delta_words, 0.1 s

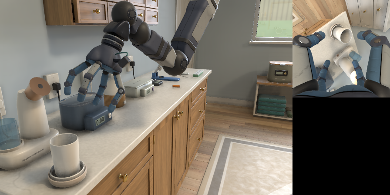R -154 184 594, -37 86 -34, -93 -33 19, 110, tips 0 -63 147, 63 0 146, 0 63 147, -63 0 147. Base. Camera 389, 0 29 96, 100 1 0

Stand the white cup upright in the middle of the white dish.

done
